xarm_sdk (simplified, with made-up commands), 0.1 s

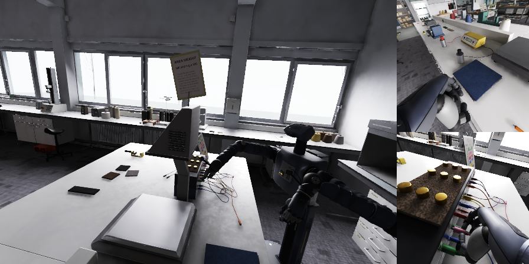R 687 -153 122, 41 -13 -90, -43 -90 -7, 2, tips 18 34 106, 19 56 108, 7 45 64, -10 43 56, -22 42 52. L 456 363 221, 30 -37 -88, -63 -77 11, 7, tips 17 -31 106, 18 -63 108, 6 -43 74, -10 -40 66, -21 -39 60. Base. Camera 1003 898 761, -23 -94 -25, -97 22 7
right.set_servo_cartesian([686.7, -153.0, 122.0, -175.5, -25.3, -27.3])
right.set_gripper_position(14)
right.move_thumb(18.1, 34.2, 106.3)
right.move_index(18.9, 56.3, 108.0)
right.move_middle(6.5, 45.1, 63.8)
right.move_ring(-9.8, 42.9, 56.3)
right.move_little(-21.7, 41.7, 51.6)
left.set_servo_cartesian([456.3, 362.8, 221.1, 173.2, -27.7, -36.4])
left.set_gripper_position(62)
left.move_thumb(17.1, -31.2, 105.8)
left.move_index(17.6, -63.2, 108.3)
left.move_middle(6.4, -43.3, 74.2)
left.move_ring(-9.9, -40.4, 65.8)
left.move_little(-21.5, -39.3, 60.0)
base.move(0.0, 0.0, 0.0)

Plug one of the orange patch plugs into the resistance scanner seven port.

right.set_servo_cartesian([689.9, -154.7, 121.9, -175.5, -25.2, -27.3])
right.set_gripper_position(0)
right.move_thumb(20.2, 47.9, 98.4)
right.move_index(21.5, 43.5, 99.9)
right.move_middle(6.5, 44.3, 64.6)
right.move_ring(-9.9, 42.2, 57.0)
right.move_little(-21.6, 41.0, 52.3)
left.set_servo_cartesian([456.7, 362.5, 221.0, 173.2, -27.7, -36.4])
left.move_thumb(17.2, -31.1, 105.9)
left.move_index(17.5, -63.0, 108.3)
left.move_middle(6.3, -43.4, 74.4)
left.move_ring(-9.9, -40.5, 65.7)
left.move_little(-21.3, -39.3, 60.0)
